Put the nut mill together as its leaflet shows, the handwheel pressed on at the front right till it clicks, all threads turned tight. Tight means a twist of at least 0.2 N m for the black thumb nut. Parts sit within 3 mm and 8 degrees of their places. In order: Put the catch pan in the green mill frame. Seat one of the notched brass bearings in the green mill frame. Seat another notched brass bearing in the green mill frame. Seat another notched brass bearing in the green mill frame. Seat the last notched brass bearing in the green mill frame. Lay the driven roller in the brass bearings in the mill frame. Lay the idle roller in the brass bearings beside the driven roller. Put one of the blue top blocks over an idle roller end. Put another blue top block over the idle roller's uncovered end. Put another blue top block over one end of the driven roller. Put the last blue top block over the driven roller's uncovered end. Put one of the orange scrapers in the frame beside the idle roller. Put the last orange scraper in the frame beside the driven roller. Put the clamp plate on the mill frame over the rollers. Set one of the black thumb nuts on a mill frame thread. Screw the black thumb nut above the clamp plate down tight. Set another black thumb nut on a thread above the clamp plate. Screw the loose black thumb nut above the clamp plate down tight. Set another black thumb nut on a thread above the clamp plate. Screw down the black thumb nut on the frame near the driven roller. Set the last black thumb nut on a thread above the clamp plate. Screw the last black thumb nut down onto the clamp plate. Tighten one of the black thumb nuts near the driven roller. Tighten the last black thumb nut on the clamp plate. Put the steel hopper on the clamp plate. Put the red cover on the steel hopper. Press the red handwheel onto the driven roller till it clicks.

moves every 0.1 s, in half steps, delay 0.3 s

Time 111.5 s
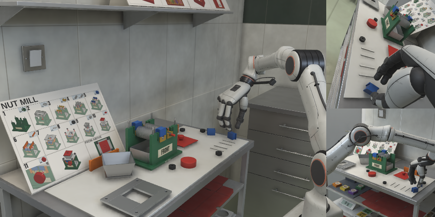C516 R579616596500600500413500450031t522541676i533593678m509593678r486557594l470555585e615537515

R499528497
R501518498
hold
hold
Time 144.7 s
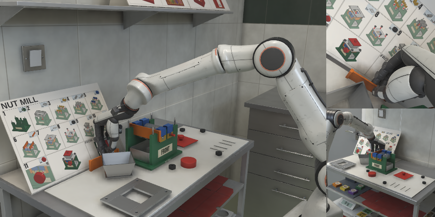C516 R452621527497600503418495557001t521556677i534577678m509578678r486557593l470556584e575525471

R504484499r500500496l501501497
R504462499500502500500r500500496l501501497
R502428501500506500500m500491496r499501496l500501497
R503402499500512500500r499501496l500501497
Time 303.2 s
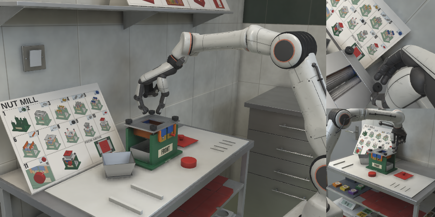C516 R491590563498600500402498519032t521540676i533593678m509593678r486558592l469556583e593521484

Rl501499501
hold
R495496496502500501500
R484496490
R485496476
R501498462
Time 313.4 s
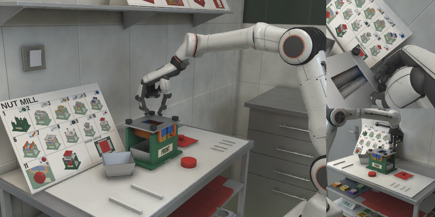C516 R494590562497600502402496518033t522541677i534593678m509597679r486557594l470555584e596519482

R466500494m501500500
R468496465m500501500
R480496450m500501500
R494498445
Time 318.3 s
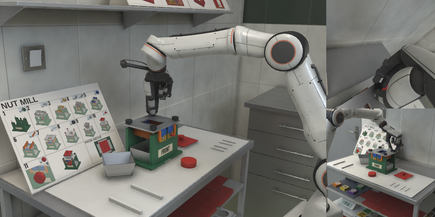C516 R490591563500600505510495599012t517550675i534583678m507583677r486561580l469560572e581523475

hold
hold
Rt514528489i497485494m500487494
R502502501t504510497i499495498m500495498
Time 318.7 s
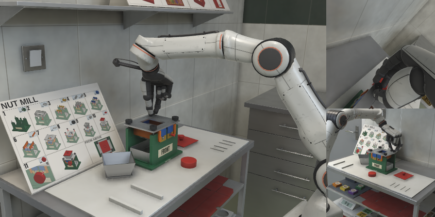C516 R490591563501600505529495596012t517550676i534583678m507583677r486561580l469560572e576526477

Rt499499500i500501500m500501500
Rt499499500m500501500
Rt500498500i499502500m500502500
R504502499500502500500t501498500i499502500m500502500
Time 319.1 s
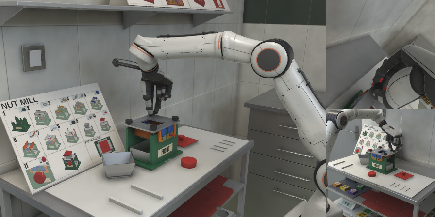C516 R490591563502600504529495596013t518549676i534583678m507584677r486561580l469560572e576527477

Rt502493500i500506500m500506500r500499502l500499502
Rt504491501i500508500m501509500r500496505l500500504
Rt505490501i500508500m502506500r500497509l500498505
Rt505491501i500503500m502502500r500500506l501497508
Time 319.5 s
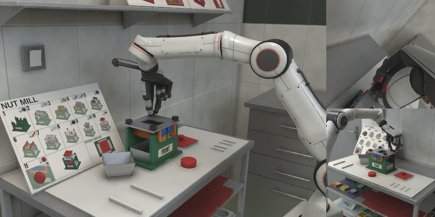C516 R490591563501600504529495595017t517548675i534586678m507587677r486561580l469560572e576527477

Rt504493501r500500504
Rr500500503l501500504
Rt502496502r500500503l501500502
Rt502497502m500500501r500500503l501500502
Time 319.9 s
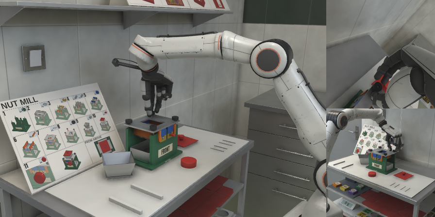C516 R491591563501600504529496595033t521539676i534594678m509593677r486558588l469557580e576527477

R503500499t501498502r500500503
R503496499500498500500l500499501
R503492499500492500500r500500502l500499501
R503492499502474501500t500499500
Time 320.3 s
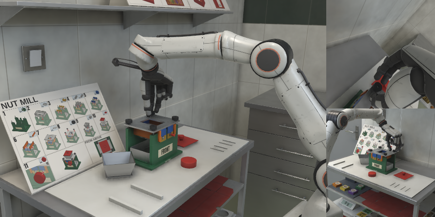C516 R491591563501600504529496595033t523538677i534593678m509593678r486558591l470556583e576527477

R504492499502454501500t499502499
R506496500500440500500t498503499
R506496500499430502500t498503499
R504496499501426503500
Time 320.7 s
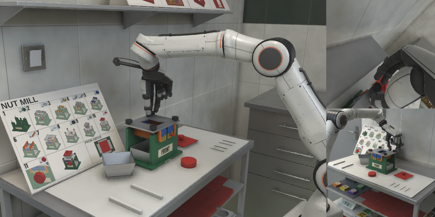C516 R490590563501600504516496599035t523537678i534593678m509593678r486557594l469555585e581523475

R504494499501428503500
R504498499501434504500
R506498502501444504500
R506498502501448504500
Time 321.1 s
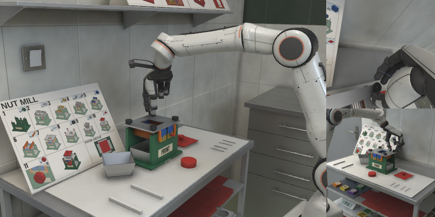C516 R491590563500600504465496594032t521540677i534593678m509593678r486557594l469555585e593517472

R504498501499448504500
R506498502499450502500
R503498503499450502500
R504498501499448504500
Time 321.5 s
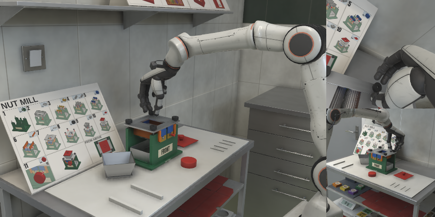C516 R491590563498600504429496570032t521540677i534593678m509593678r486557594l469555585e597516473

R504500501499446504500
R502498501499450502500
R502500501497458501500
R502500501497472501500
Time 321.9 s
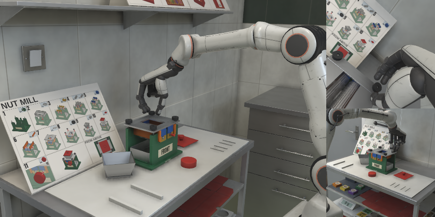C516 R491590563497600503408496538032t521540677i534593678m509593678r486557594l469555585e596518479

hold
hold
hold
R503502499t500503500i500498500m500497499
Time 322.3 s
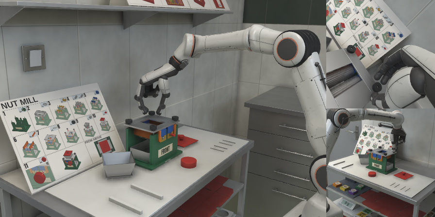C516 R491590563496600502401495513032t521540677i534593678m509593678r486557594l469555585e594521484

R504504499498502499500t500505500i500496500m500494499
Rm500495500
R502504501499502502500t501505500i500496500m500496500
R500506500499514502500t500505500i500496500m500501500
R501506498500528500500t500505500i500496500m500501500
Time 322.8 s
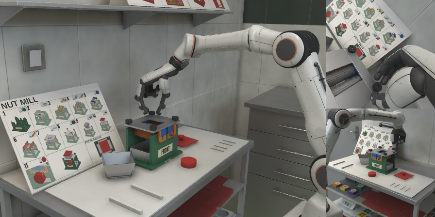C516 R492591563496600500401496514026t521542677i534590678m509589677r486557594l469555585e594521485

R499506496500536500500t500506500i500501500
R501506496502536501500t501506500
R501506496502536501500t503506498i499497499m500497499
R499508496502536501500t504519493i498487496m499490496r500500497l501501497
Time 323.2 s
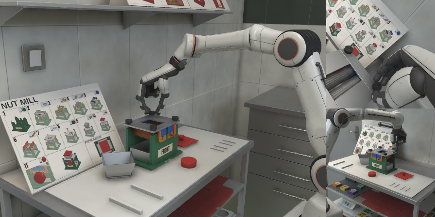C516 R491591563496600500404496527020t520547677i534587678m509589678r486557594l469555585e595519481

R499506496502536501500t506532487i497480494m499484493r500500496l501501496
R499506496502536501500t508537485i496479493m499484493r500500496
R499504497500536500500r500500496l501501496
R499504497500536500500r500500496
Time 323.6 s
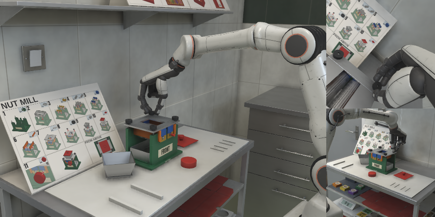C516 R492591563496600501415496552015t518550676i534586678m509586677r486558592l470556583e597517476

R499504497502536501500t513535485m499485493r500500496l501501497
R501504498502536501500t515535485r500501496l500501497
R500504500501536498500
R500502500501536498500t518534486m500485493r499501496l500501497
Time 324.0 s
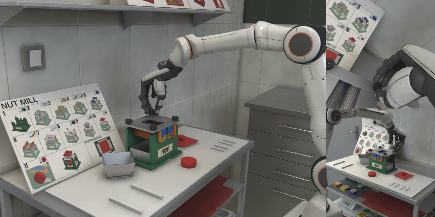C516 R491591563496600502431496572011t513552675i534584677m508585676r486557587l470557578e597516473

R500502500501538498500
R500502500501538498500t521534486i496482493r499501497l500501497
R500502500501538498500
R502502501501538498500t523534486r500502498l500501498
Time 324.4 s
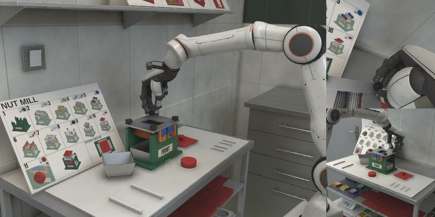C516 R491591562497600503452496588010t510553674i534583677m508585676r486558583l470558575e595516472

R502502501501538498500
R502502501500538500500t524535486r500502499
R502502501500538500500t525535485i495482493
R502502501501540498500
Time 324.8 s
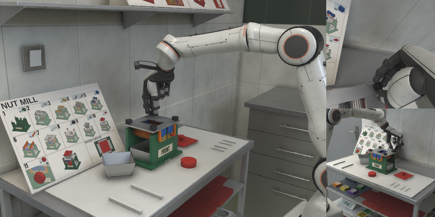C516 R491591562498600504477496597010t510553674i534583677m508585676r486560580l469559572e590518472

R502502501501540498500t526535485
R502502501499538497500
R504502501498538499500t527536485i496481492
R504502501500538500500
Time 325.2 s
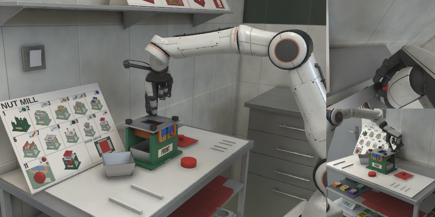C516 R491591562499600505504495600010t510553674i534583677m508585676r486561580l469560572e583521474

R504502501501526498500t528536484m499484492
hold
hold
hold
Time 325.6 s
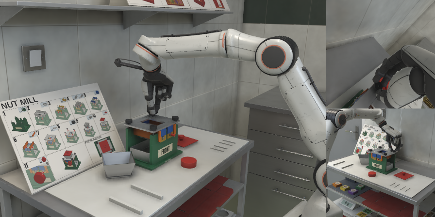C516 R490591562500600505528496596011t514552675i535583677m508586677r486561580l469560572e576526476

Rt511519494i497490497m500491497
Rt499500500i500499500m500500501
Rt499499500i500501500m500501500
R506502502500502500500t499499500i500501500m500502500
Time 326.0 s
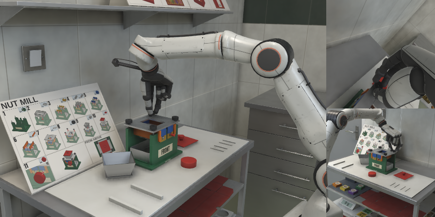C516 R490591562501600504529496596011t519552675i535583677m507586677r486561580l469560572e576526477

Rt500499499i500502499m500502499
Rt500498500i500503500m500503500
Rt502491500i500508500m501506500r500499502l501498504
Rt503489501i499509501m501505501r500497509l500498504
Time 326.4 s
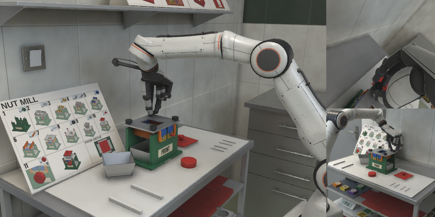C516 R490591563501600504530496595016t517549676i536585678m507588677r486561580l469560572e576527477

Rt504488502i498505501m501502501r500499507l501497508
Rt504491502r500499504l500499505
Rt504493501i499499500m501499500r500500503l500500505
Rt503494501l500500502
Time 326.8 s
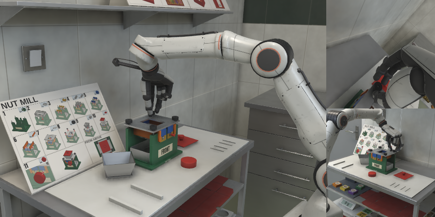C516 R491591563501600504530496595029t519543675i535593678m508593677r486558585l469558576e576526477

R503502499500494500500r500500503l501500502
R503500499500484500500r500500503l501500502
R504498499500464500500t501497501r500500503l501500502
R504498499503442499500t499498501
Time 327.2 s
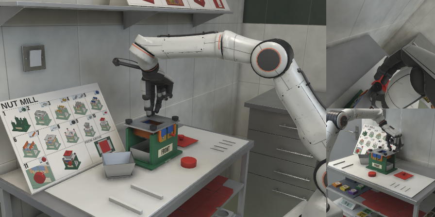C516 R491591563501600504530496595033t522538676i534593678m509593678r486558589l469557581e576526477

R507498498502428501500t498500501r500499502l500499501
R505500498501422503500t497501501
R506500500501424503500t497501500l501499501
R506500500501434503500t497501500
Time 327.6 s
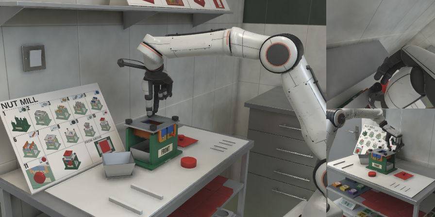C516 R491591563501600504497496600035t524536677i534593678m509593678r486558592l470556583e587520473

R506500500501442503500t497501500
R506500502501446503500
R506500502499450504500t497500500
R506500502499450504500
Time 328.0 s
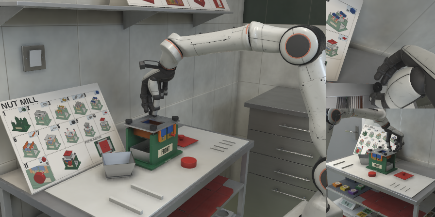C516 R491591562499600503447497585032t522539677i534593678m509593678r486557593l470555585e596516472

R506500502499450502500
R504500501499450502500t499500499
R502500501499448504500
R503500503499448504500
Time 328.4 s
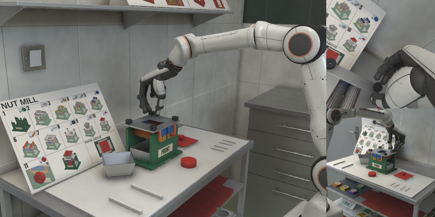C516 R491590563498600502419497559031t520540677i534593678m509593678r486557593l470555585e597517475

R504498501499456504500t501500500
R502498501499466502500
R502498501499482502500
hold
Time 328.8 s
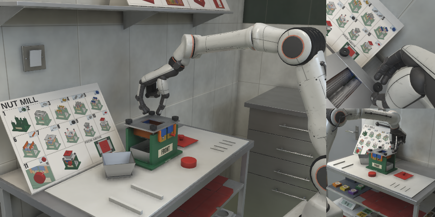C516 R491591563496600501403496525031t520540676i534593678m509593678r486557593l470555585e595520482

hold
R504502499500500500500i500499500m500499500
R504504499t501504500i500495500m500495500
hold
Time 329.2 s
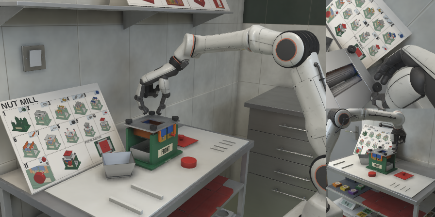C516 R491590563495600500401495514031t521540676i534593678m509593678r486557593l470555585e594521484

R502504501499502497500i500495500m500495500
R502506501500516500500t500504500i500495500m500495500
R501506498500530500500t500504500i500499500m500501500
R501506496500536500500i500501500m500502500
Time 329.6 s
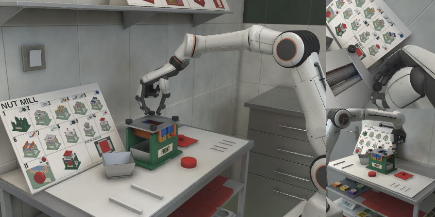C516 R492591563496600500401496514024t521543676i534588678m509588678r486557593l470555585e594521485

R501506496500538500500t501504500
R501506496502538501500t502504500
R501506496502536501500t502504501
R499506496502538501500t502500500i499498499m500499500
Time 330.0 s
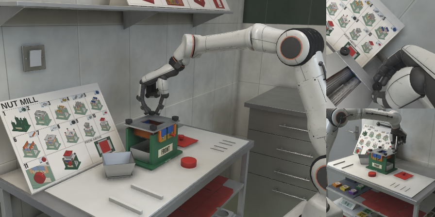C516 R492591563497600500407497538021t520547676i534589678m509588678r486557593l470555585e596518479

R499506496502534501500t503513496i498491497m500493497r500500498l500500498
R499506496502522501500t506527490i497485495m499486494r500500496l500500496
Rt508537484i497480493m499483492r500500496l501500496
Rr500500496l501501496
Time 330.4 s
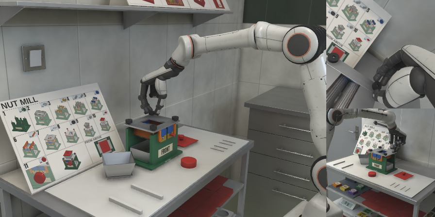C516 R492591563497600502421497561018t518549676i534588678m509587678r486557593l470555584e597516475

Ri497480493r500500496l501501496
R499504497500502500500m499486494r500500496
R499504497500516500500r500501496l500501497
R499504497500530500500t510534486r500501496l500501497
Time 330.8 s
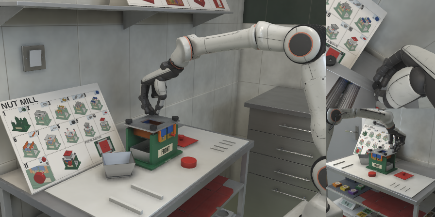C516 R492591563497600502423496564012t517552675i534587678m509584676r486557588l470556579e598516474

R501504496500536500500
R501502498500536500500t512534486r499501496l500501497
R503502499501522498500
hold
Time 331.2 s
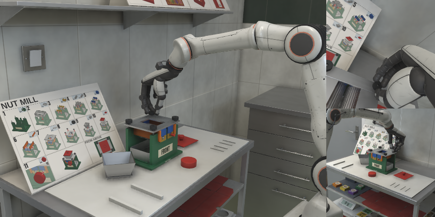C516 R492591563497600502436496576011t515553675i535586678m508583676r486558583l470557575e597516472

Rt515534486r500502499l500501499
R502502501500502500500
hold
Rt516534486i495481493r499502499
